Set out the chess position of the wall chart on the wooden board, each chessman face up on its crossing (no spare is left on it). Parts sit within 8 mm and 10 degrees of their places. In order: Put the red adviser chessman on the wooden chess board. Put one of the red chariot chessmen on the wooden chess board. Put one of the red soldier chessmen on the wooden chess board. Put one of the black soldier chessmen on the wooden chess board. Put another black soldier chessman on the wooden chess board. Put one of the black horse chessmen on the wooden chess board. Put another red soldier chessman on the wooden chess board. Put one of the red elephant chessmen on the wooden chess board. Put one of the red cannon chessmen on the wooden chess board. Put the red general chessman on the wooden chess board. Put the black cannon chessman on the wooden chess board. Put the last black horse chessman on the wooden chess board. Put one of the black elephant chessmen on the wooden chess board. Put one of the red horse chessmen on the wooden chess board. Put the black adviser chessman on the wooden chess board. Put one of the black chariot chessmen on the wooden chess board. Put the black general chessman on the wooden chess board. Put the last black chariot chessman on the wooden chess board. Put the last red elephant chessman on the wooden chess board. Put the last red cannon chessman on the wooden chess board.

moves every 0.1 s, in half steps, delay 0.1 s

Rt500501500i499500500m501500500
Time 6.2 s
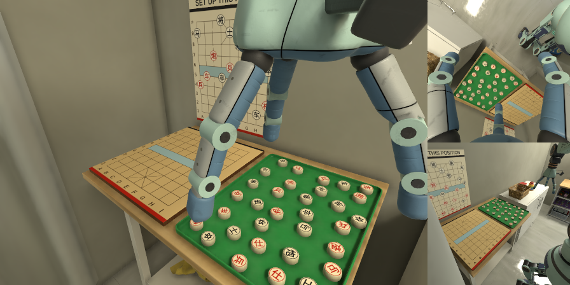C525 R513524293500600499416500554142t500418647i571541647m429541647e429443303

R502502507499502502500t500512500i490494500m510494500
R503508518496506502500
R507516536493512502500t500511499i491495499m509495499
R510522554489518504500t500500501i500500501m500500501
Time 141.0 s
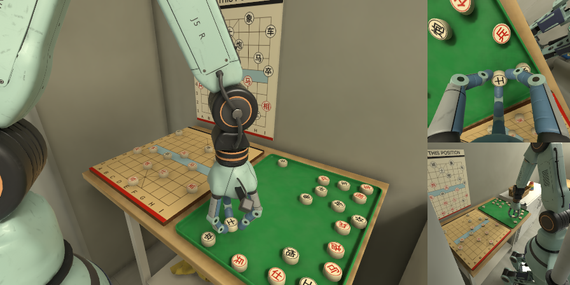C525 R506589348500600500406500534026t500480646i518510646m481511646e465450341

R496486527500496500500
R492484548500494500500
R490486567500492500500
R490488589500488500500
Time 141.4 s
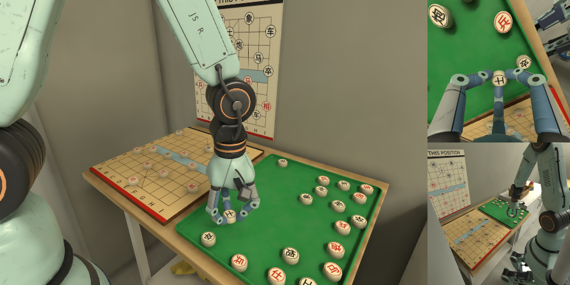C525 R505587353500600500405500531026t500480646i518510646m481511646e463449342

R487490602500486500500
R486492610502486501500
R486494614502484501500
R486498614502484501500
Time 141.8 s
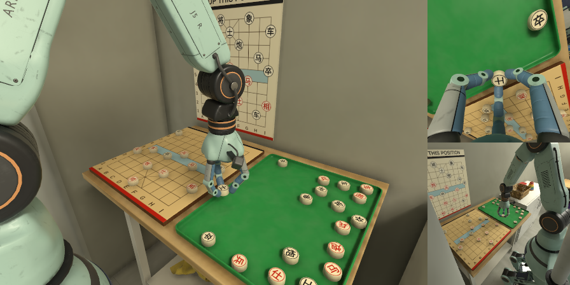C525 R503585375500600499402500522026t500480646i518510646m481511646e460451349

R486500620503484500500
R486500617503484500500
R486500617502484501500
R485500618502484501500
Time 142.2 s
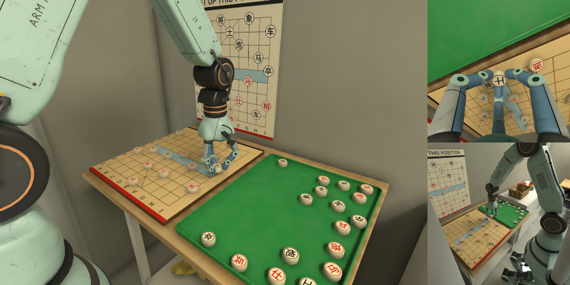C525 R500584400500600499400500510026t500480646i518510646m481511646e461456359

R485502618502484501500
R487504615503484500500
R486506614503484500500
R486506614502486501500
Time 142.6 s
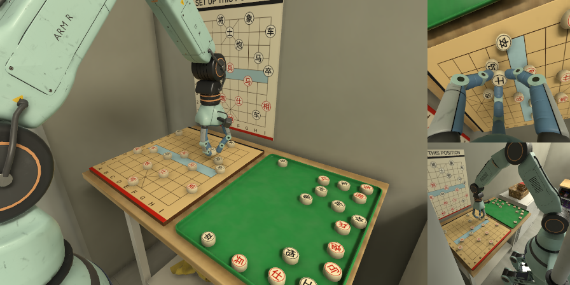C525 R497585426500600499400500498026t500481646i518510646m481511646e461465372

R486508607502486501500
R489512594503488500500
R491514578501490498500
R493514553501492498500t500503499m506498498
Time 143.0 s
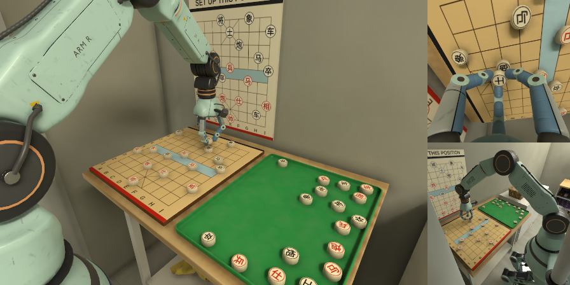C525 R494586449500600499401500487026t500481646i518510646m481511646e461477384

R497514533
R499520514502498501500
R500526503
R500522500
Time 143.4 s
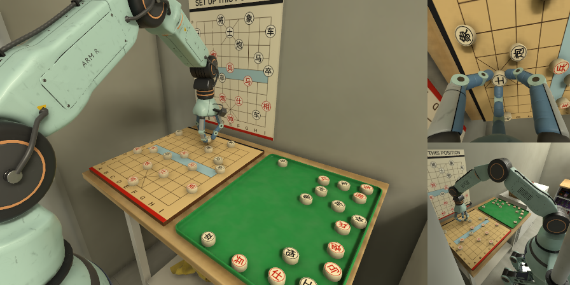C525 R493590458500600499401500483026t500481646i518510646m481511646e461484389

R500512500
R500506500
hold
hold
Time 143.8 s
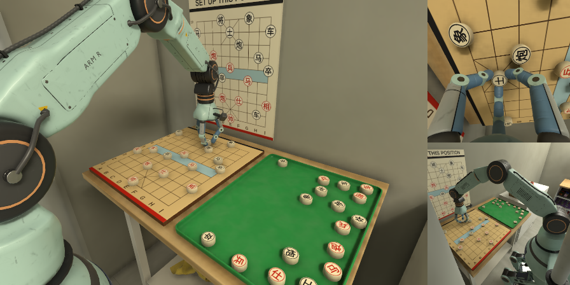C525 R493593458500600500401500483026t500480646i519511646m481511646e462486390

Rt500501500i497499499m503499499
Rt500499500i499500500m500499500
R501500498t500498500i502501500m498501500
Rt500496500i504502500m496502500
R500496500t500488500i510506500m491506500
R500490500t500487500i510506500m490506500
R500482500m494504500
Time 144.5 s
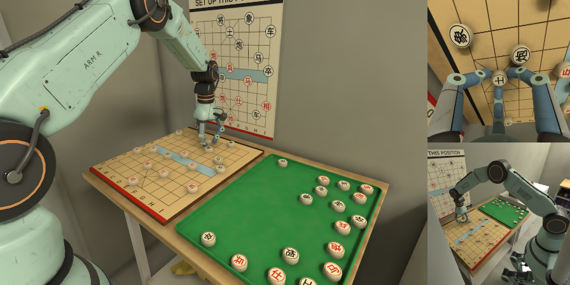C525 R493593458500600500401500483040t500472646i524514646m475514646e462486390

R501476498t500496500
R508476493500502500500
R518482484
R532488467500506500500
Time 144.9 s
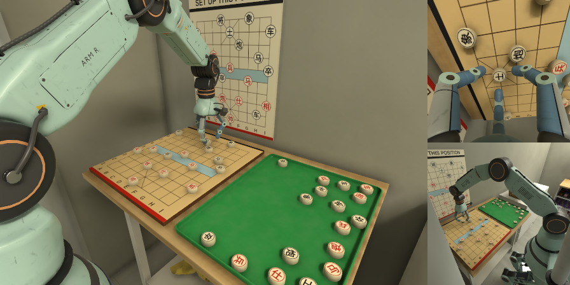C525 R494588456500600500401500484052t500466646i530517646m471517646e462483388

R545488454500508500500
R560488438500510500500
R569490430500512500500
R577494423500514500500
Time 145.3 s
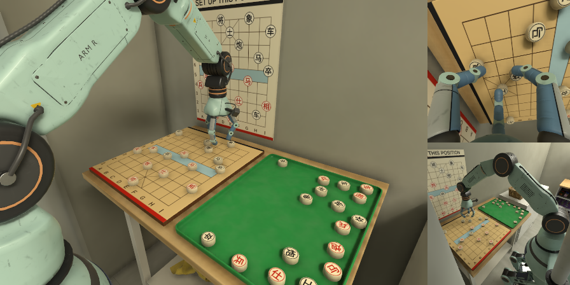C525 R505585445500600500400500490052t500466646i530517646m471517646e465478383

R579494420498514499500
R579496417498514499500
R581498419500514500500
R579500420500514500500
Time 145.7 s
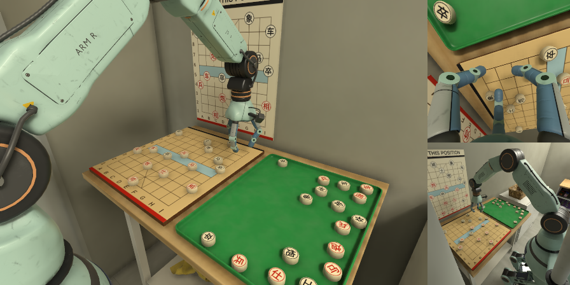C525 R522584427500600500400500501052t500466646i530517646m471517646e472474374

R579502420498514499500
R581502419498514499500
R578500419498512499500
R579502420500512500500
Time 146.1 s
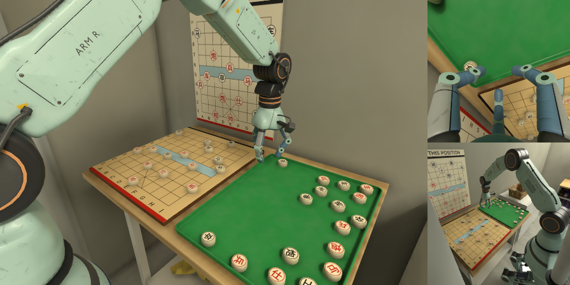C525 R539585410500600500401500511052t500466646i530517646m471517646e480474367

R579504420500514500500
R575508422498514499500
R573508425498512499500
R564510436498510499500
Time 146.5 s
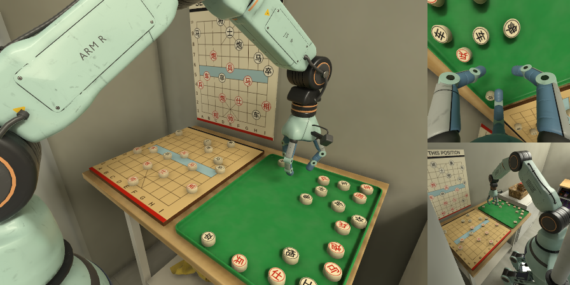C525 R556586392500600500402500521052t500466646i530517646m471517646e489477360

R553512447500510500500
R536512462500508500500
R523512478
R510508490
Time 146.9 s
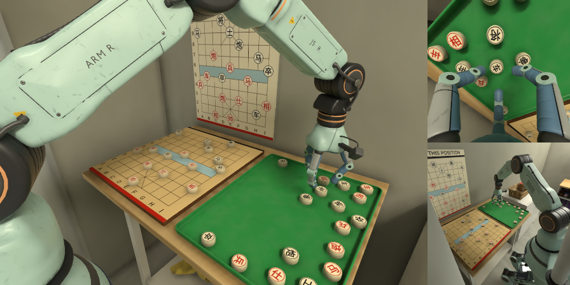C525 R566588382499600500404499527052t500466646i530517646m471517646e496482355

hold
hold
hold
R501510498t500504500i496498500m503498500
R501522496
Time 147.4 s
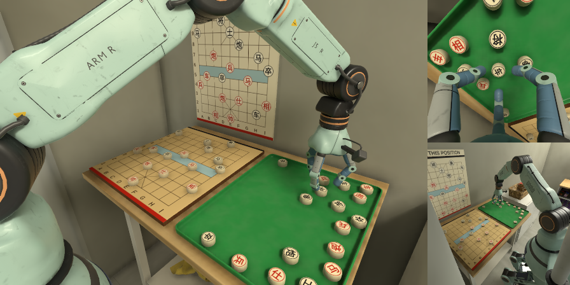C525 R567589381500600500404500527052t500466646i530517646m471517646e497483354

R501526496t500504500i496498500m503498500
R501524498t500504500i496498500m503498500
R500520500t500504500i496498500m503498500
R499514502t500504500i496498500m503498500
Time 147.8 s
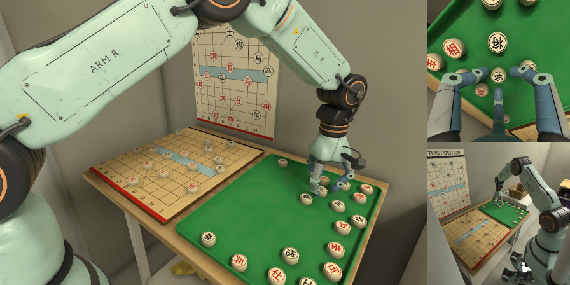C525 R567594380500600500404500527044t500471646i526515646m474515646e498485355

Rt500504500i496498500m503498500
Rt500504500i496498500m503498500
Rt500504500i496498500m503498500
Rt500504500i496498500m503499500
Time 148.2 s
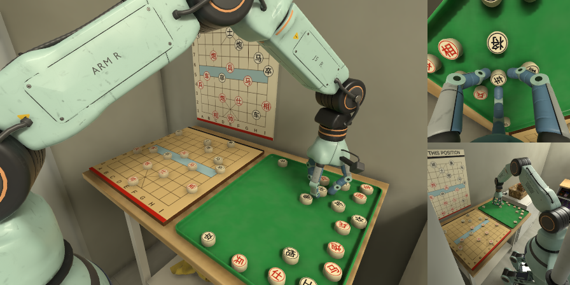C525 R567595380500600500404500527034t500476646i521513646m477513646e499486355

Rt500504500i496497500m503499500
Rt500504500i496497500m503499500
R500494500t500501500i499499500m501500500
R500486500t500503498i495497497m505497498
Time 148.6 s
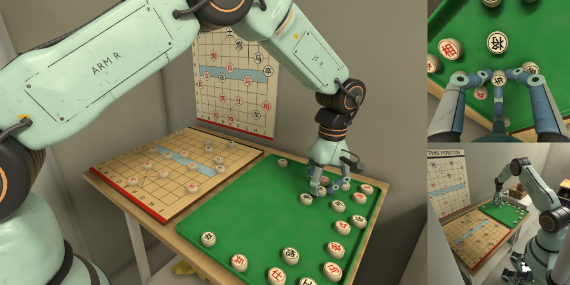C525 R567595380500600500404500527027t500479647i518511647m480512646e499486355

R500474500
R500468500t500505498i493496497m506496498
R501476498i494497498
Rt500504499i495497498m505498498
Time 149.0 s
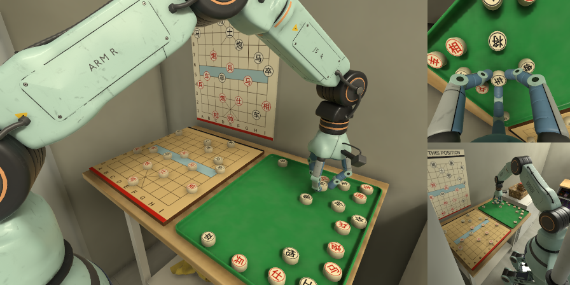C525 R567590380500600500404500527026t500480646i517510646m480511646e497483354

Rt500503499i496497498m504498498
hold
R499500502500502500500
R493494502500506500500m504498499
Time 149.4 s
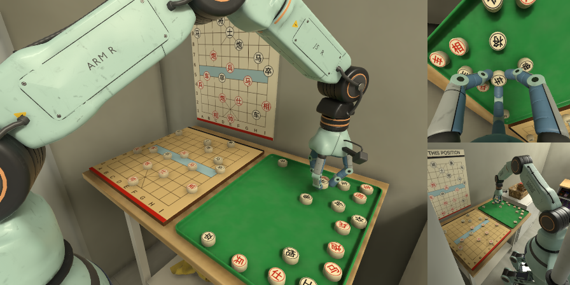C525 R567589380500600500404500527026t500480646i518510646m480511646e497483354

R484488500500514500500
R470484502500526500500
R458486502500536500500
R446488503500546500500
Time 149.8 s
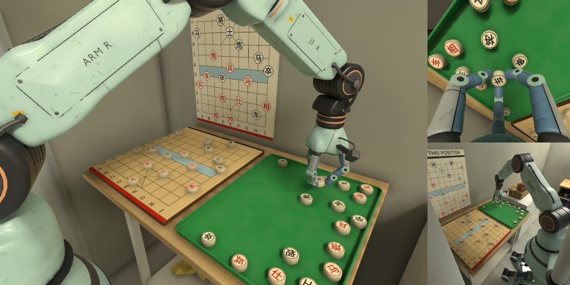C525 R564587380500600500408500538026t500480646i518510646m480511646e495479354

R436490503500554500500
R431490503499558502500t500504499i495498498m505497498
R428492504499562502500i494497498
R428496504499562502500m506497498
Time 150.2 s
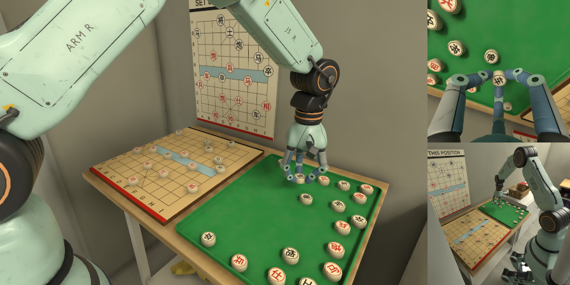C525 R551585381500600500429500570026t500480646i517510646m480511646e486470354

R428498504499562502500
R427500505499562502500
R428500504500562500500
R428500504500564500500
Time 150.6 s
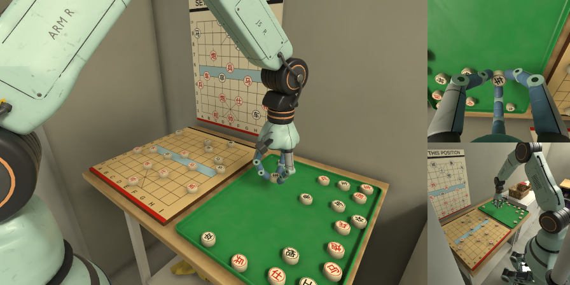C525 R535584382500600499468501595026t500480647i517510647m481511646e477463354

R426500502500564503500
R429500502500562503500
R428500504499562502500
R428498504499562502500
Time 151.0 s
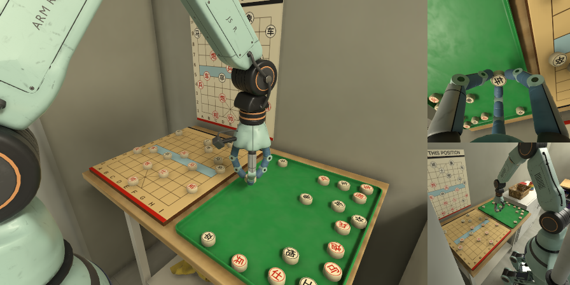C525 R519585383500600500515500599026t500480647i517510647m481511646e469457353

R428498504500564500500
R429500502500562500500
R428500504500562503500
R429500505500562503500
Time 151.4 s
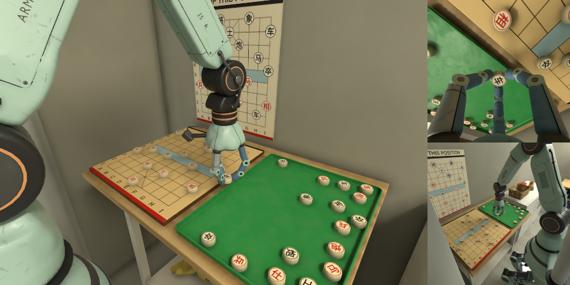C525 R503584384500600500559500581026t500480647i517510647m481511646e461453352

R428500504500562500500
R426502502500564500500
R428504504499562502500
R431508503500560503500
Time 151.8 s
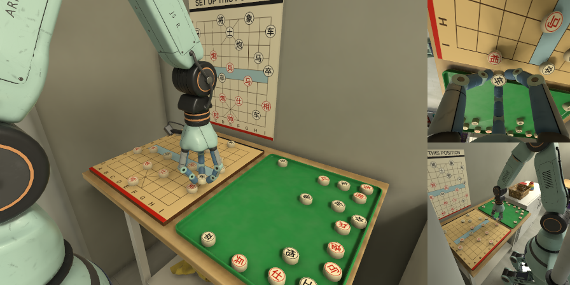C525 R487585385500600500589500546026t500480647i517510647m481511646e454449351

R435510504502558501500
R442510502500552500500
R452512502500542500500
R466512501500530503500
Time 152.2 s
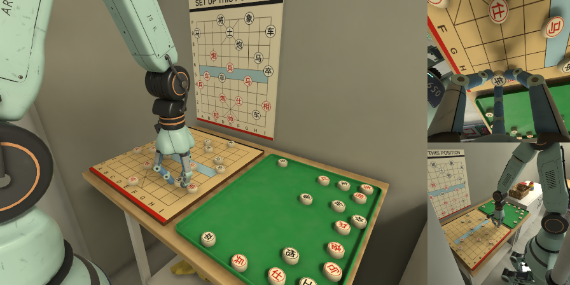C525 R473587386500600500600500505026t500480647i517510647m481511646e449448351

R479514501500518503500i496498498m504498498
R490522500500508500500
R497526500
R500522500t500503499
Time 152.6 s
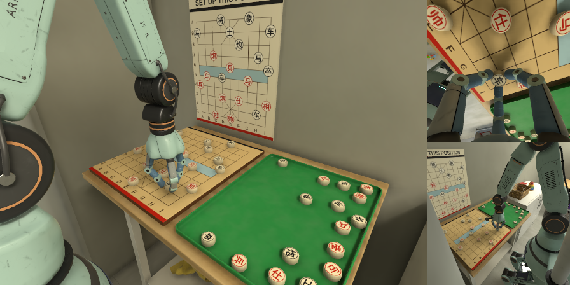C525 R468590386500600500599500490026t500480646i518511646m480511646e449449353

R502514501
R500506500
hold
Ri496497499
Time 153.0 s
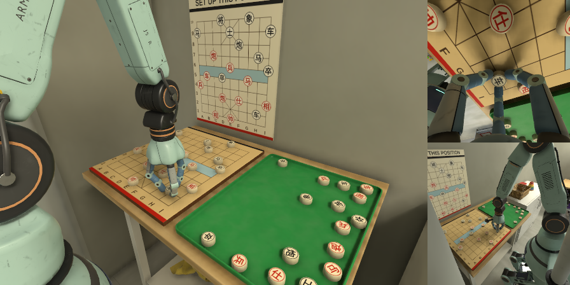C525 R468593386500600500599500489026t500480646i517511646m480511646e451451356

Rt500504498i495497498m505497498
Rt500503499i496497499m504498499
Rt500501500i499499500m501499500
R500500500t500499500i501501500m499501500
Rt500497500i503502500m497502500
R500498500t500495500i504503500m496503500
R500496500t500486500i511506500m489507500
R500490500t500488500m492504500
R500482500m495503500
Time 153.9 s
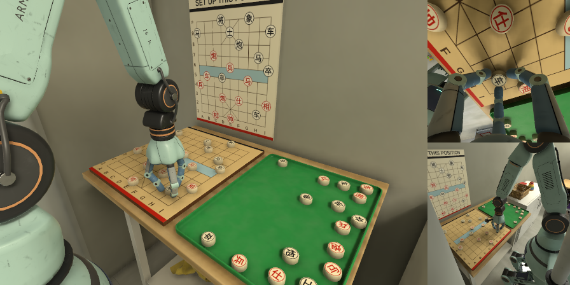C525 R468593386500600500599500490038t500474647i522514647m476514646e450450356

R503476500
R511478499500498500500
R524482496500494500500
R545486492500488500500
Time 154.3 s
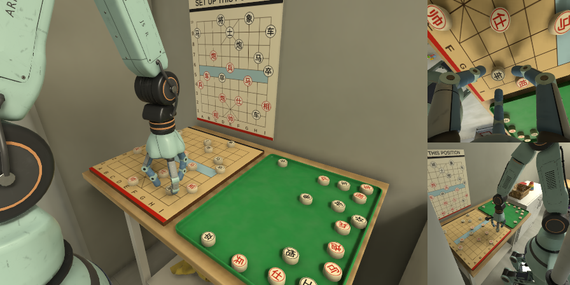C525 R469588386500600500600500490053t500465647i530517647m471517646e449448352

R564488487500482500500
R585490484500476500500
R596492482500474500500
R606494480498470499500
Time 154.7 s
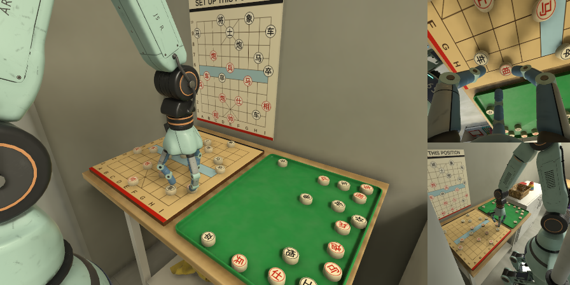C525 R482586383499600501600501503053t500465647i530517647m471517646e452448350

R609494479498468499500
R612498479500468497500
R612500479501470498500
R612500479500470500500
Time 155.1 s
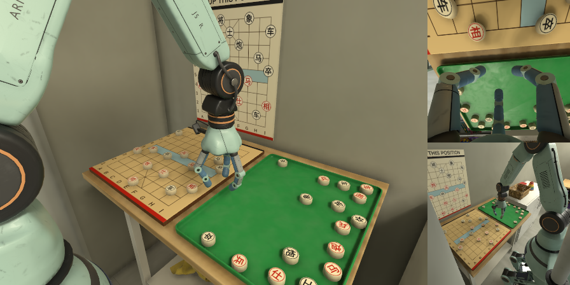C525 R505584378499600500597501526053t500465647i530517647m471517646e462452350

R612500479498468499500
R612502479500468497500
R609502479500468497500
R609502479500470497500
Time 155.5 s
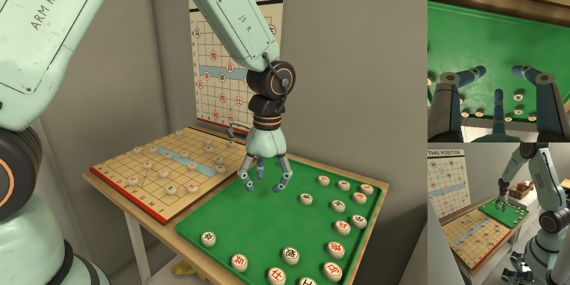C525 R530584374499600500588501547053t500465647i530517647m471517646e475459350

R610504481500470497500
R607508481501470498500
R602510482501472498500
R588510483500476497500
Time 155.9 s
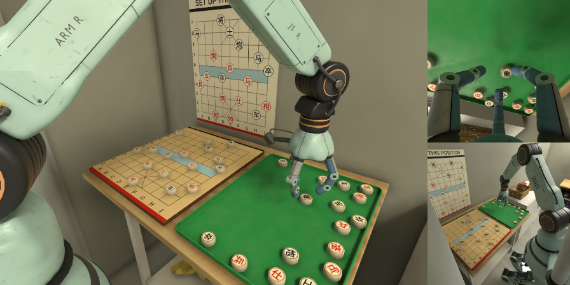C525 R554585369499600500575501566053t500465647i530517647m471517646e488469349

R572512486500478497500
R552512490500484500500
R531512494500492500500
R515508497
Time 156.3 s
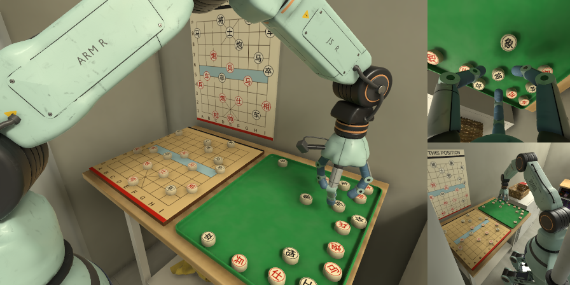C525 R570588366499600500563501578053t500465647i530517647m471517646e498480348

hold
hold
hold
hold
R500510500t500505500i496497500m504498500
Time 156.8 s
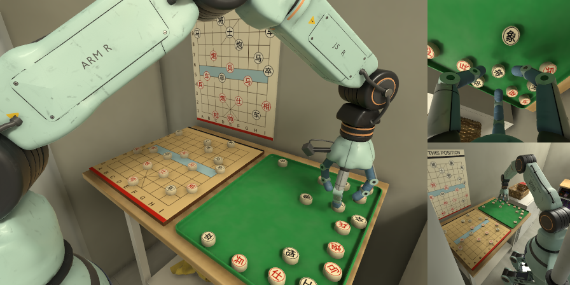C525 R572589365499600500562501578053t500465647i530517647m471517646e500482347

R498520499
R500526500t500505500i496497500m504498500
R500524500t500505500i495498500m504498500
R500520500t500505500i495498500m504498500
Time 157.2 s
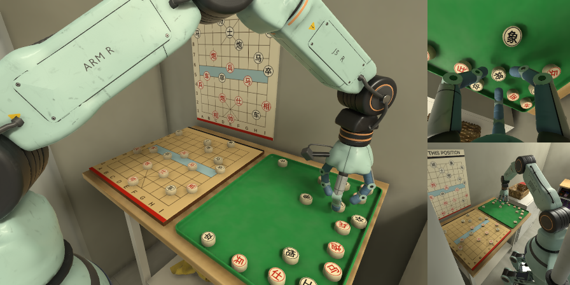C525 R571592365499600500562501578044t500470647i526515647m474515646e500483348

R500514500t500505500i495498500m504498500
R500506500t500505500i496497500m504498500
Rt500505500i496497500m503498500
Rt500505500i496497500m504497500
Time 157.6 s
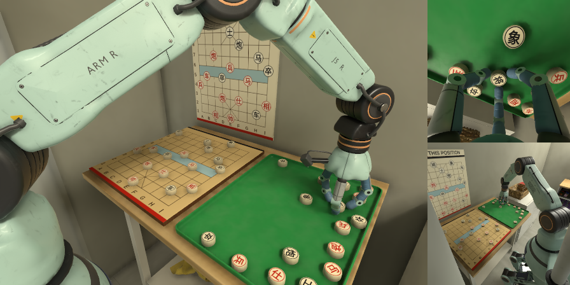C525 R571595365499600500562501578033t500476647i521513647m478513646e501485348

Rt500505500i495497500
Rt500501500i498499500m501499500
Rt500503498i495497497m504498498
R500494500t500504497i494497496m505497497
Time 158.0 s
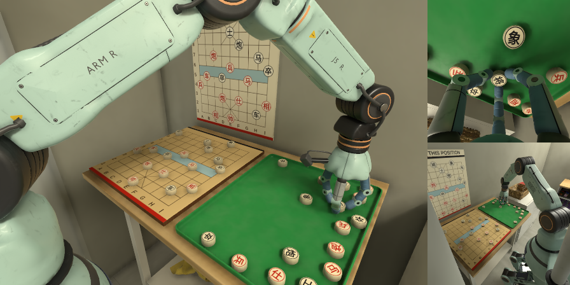C525 R571595365499600500562501578027t500479647i518511647m480512647e501485348

R500486500i494497497
R500474500t500504499i495497498m505497498
R500468500
R500478500
